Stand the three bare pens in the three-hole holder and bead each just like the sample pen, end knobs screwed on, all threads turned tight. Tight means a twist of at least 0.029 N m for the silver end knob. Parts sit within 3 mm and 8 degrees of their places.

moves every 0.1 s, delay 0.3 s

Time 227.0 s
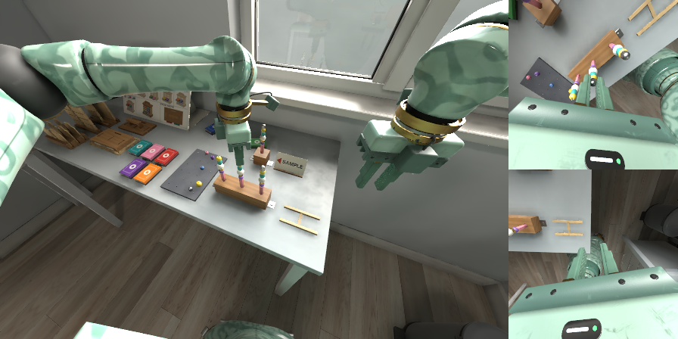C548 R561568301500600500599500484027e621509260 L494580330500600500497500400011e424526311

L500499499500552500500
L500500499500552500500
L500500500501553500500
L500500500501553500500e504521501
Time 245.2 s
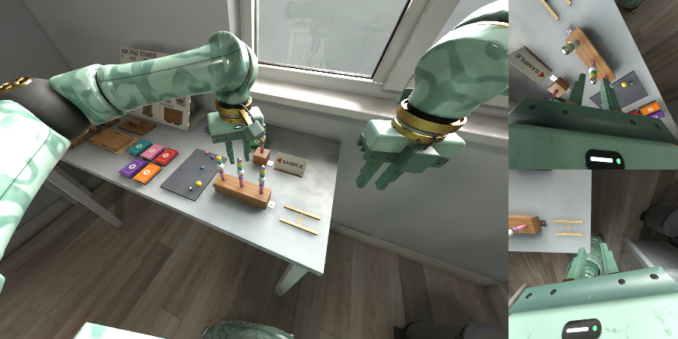C548 R561568301500600500599500484027e621509260 L494578329500600500404500474028e425533312

L470503491499482500500
L469511494499482500500
L470515497500482500500
L472518499500482500500
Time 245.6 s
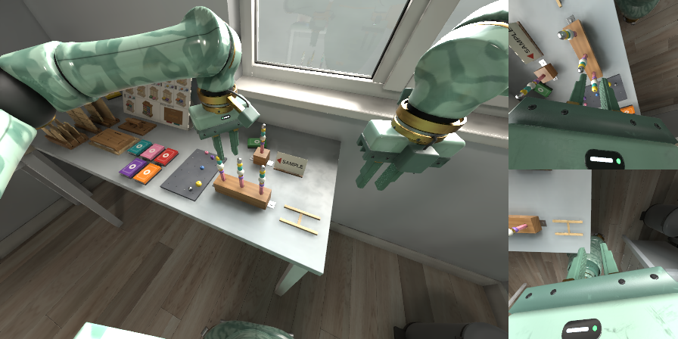C548 R561568301500600500599500484027e621509260 L484573326500600500415500447025e415526309

L473520501500482500497
L474522503500482500500
L474524505500481500500
L475526506500481500500
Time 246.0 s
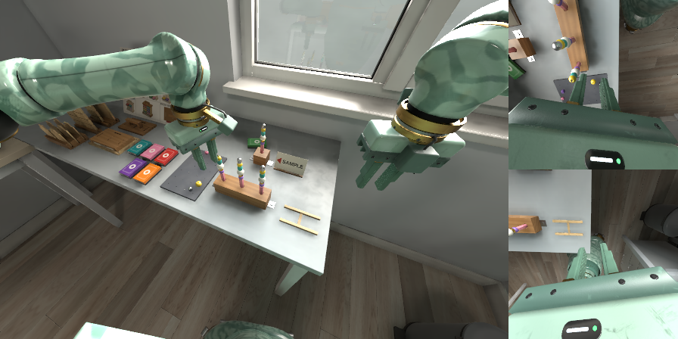C548 R561568301500600500599500484027e621509260 L473580326501600500431501428025e406529305

L475527507500482500497
L476527507500482500500
L477528508500482500500
L478532508500483500500
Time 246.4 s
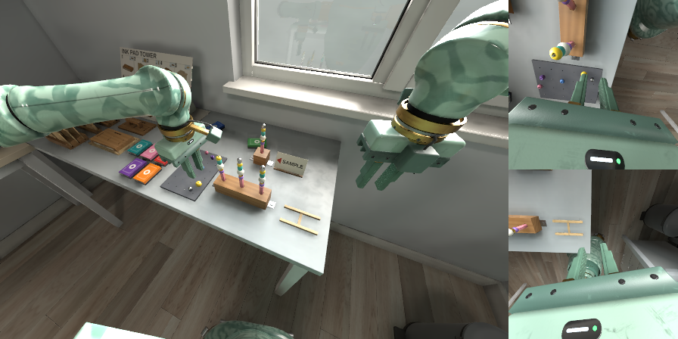C548 R561568301500600500599500484027e621509260 L461592329501600500457500410019e395536298

L481533507500486500500
L489527504500491500500
L496519501
L499510500
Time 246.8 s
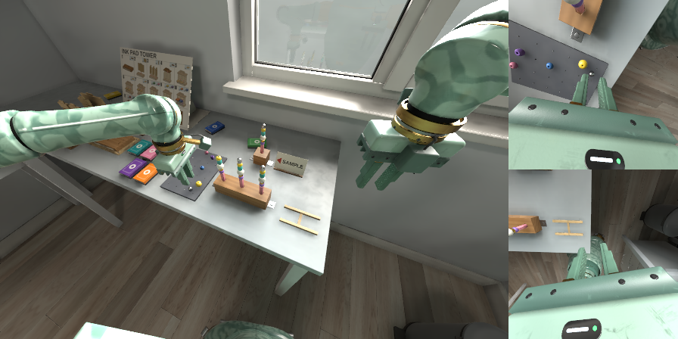C548 R561568301500600500599500484027e621509260 L453604332500600500478500402019e391541295

hold
hold
hold
L501505499
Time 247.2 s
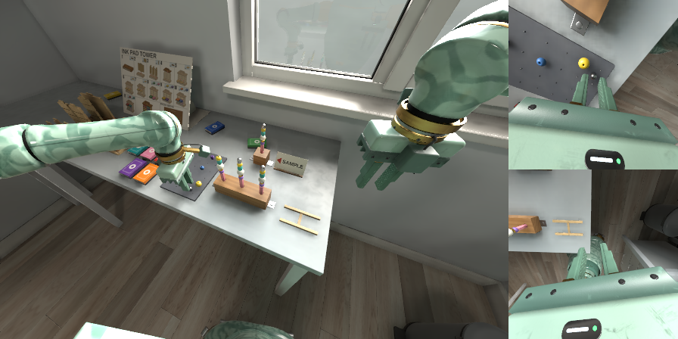C548 R561568301500600500599500484027e621509260 L450611333500600500483500401019e390545294

L502511499500499500500
L502512499
L500509499
L500504499
hold
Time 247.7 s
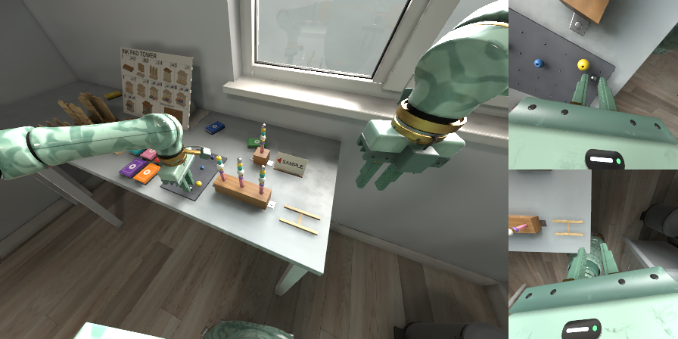C548 R561568301500600500599500484027e621509260 L451614333500600500484500401019e391546295

hold
L500499500501500500488
hold
hold
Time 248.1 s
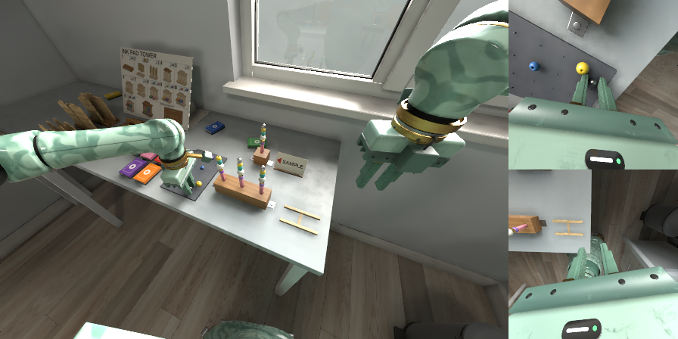C548 R561568301500600500599500484027e621509260 L451616333500600500484500401019e391547295

hold
L500498499
L501487499500500500504
L503473500
L511462501
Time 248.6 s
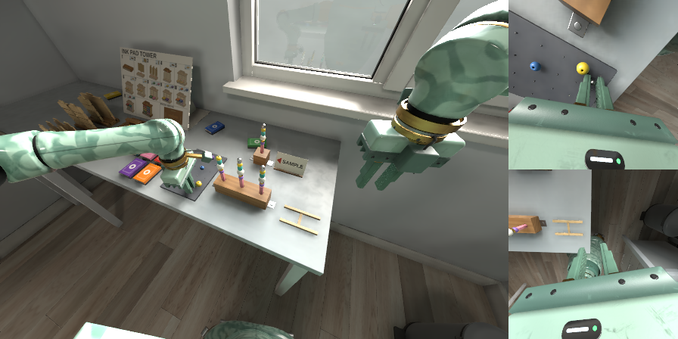C548 R561568301500600500599500484027e621509260 L451616333500600500484501401012e391547294

L519456501
L525454501
L528455501
L530456502
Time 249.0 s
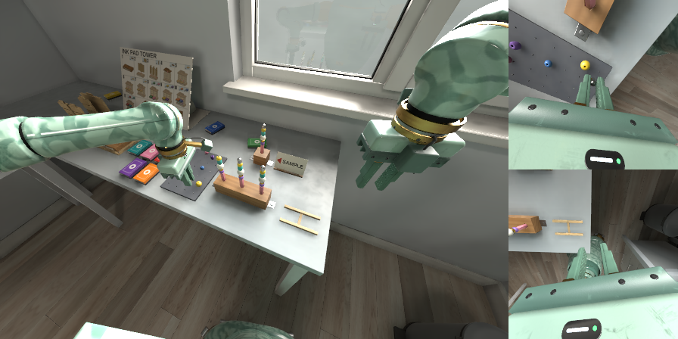C548 R561568301500600500599500484027e621509260 L456601333500600501484501401012e393540297

L531459502
L533466502
L534474502
L527487502500500500500
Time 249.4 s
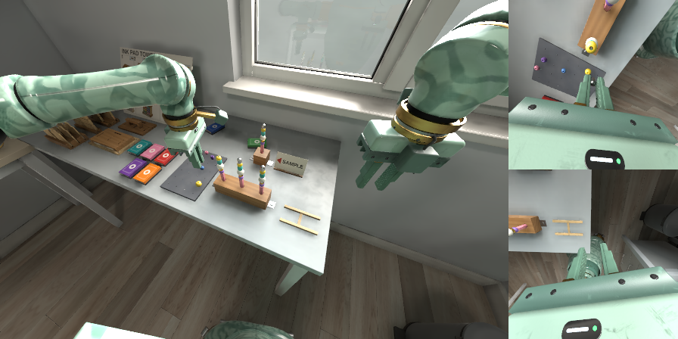C548 R561568301500600500599500484027e621509260 L468582334500600501484501401012e403529303

L518499502
L508503501
hold
hold
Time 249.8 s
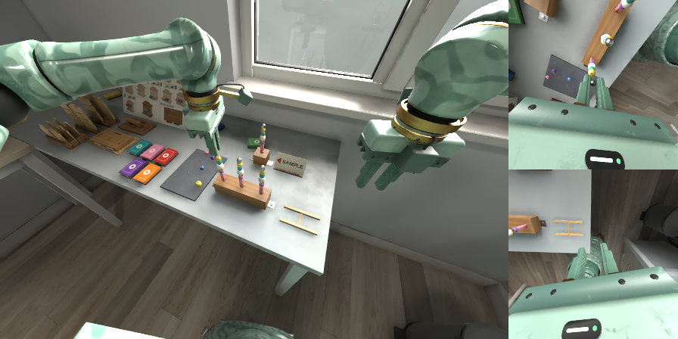C548 R561568301500600500599500484027e621509260 L479576335500600500484500401012e411524307

L500499499
hold
L499500499
L497502500
L496503500
L497503500
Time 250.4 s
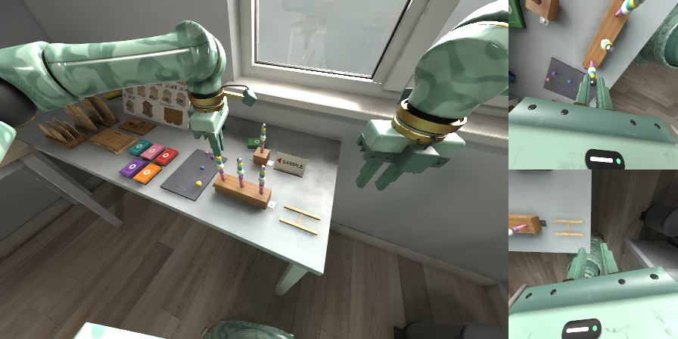C548 R561568301500600500599500484027e621509260 L481577335500600500484500401012e413525308

L499504500
L500505500
L500506500
L500505500
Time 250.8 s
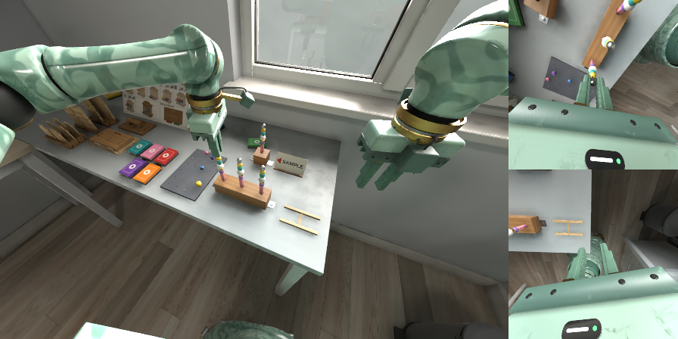C548 R561568301500600500599500484027e621509260 L479578335500600500484500401012e412526308

L499503500
L500499499
hold
hold
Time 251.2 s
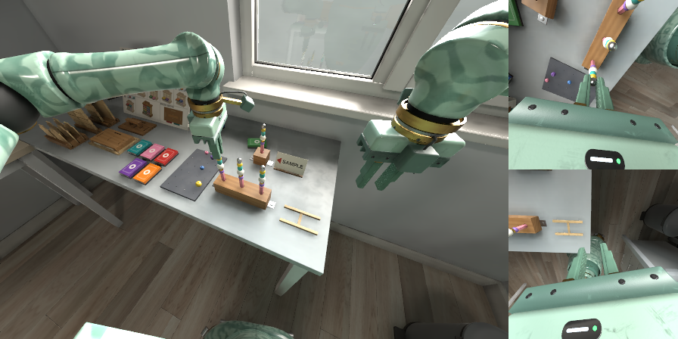C548 R561568301500600500599500484027e621509260 L479580336500600501484501401012e412527308

hold
hold
hold
L499500500499522500500
L499500501500544501500
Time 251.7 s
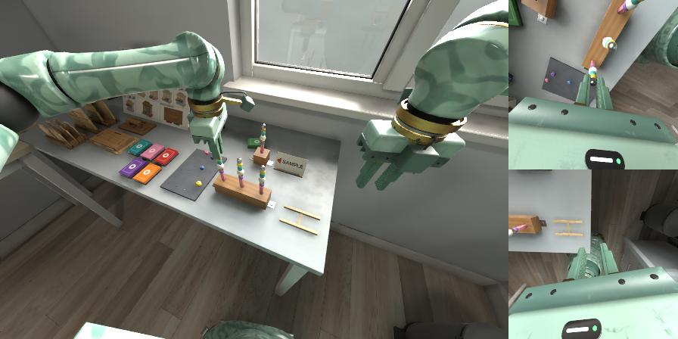C548 R561568301500600500599500484027e621509260 L480580335500600501484501401012e412527308

L500500501500552501500
L500500501500551501500
L500500501500552500500
L500500501501552500500
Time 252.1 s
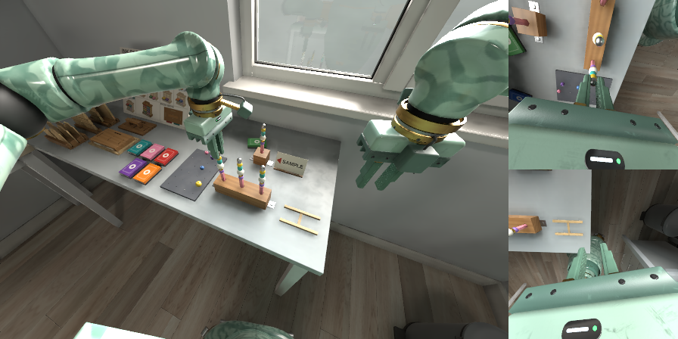C548 R561568301500600500599500484027e621509260 L479580336500600500445500416012e413530308

L500500500501551500500
L500499500501552500500
L500499500500552500500
L500500500500551501500e505519501
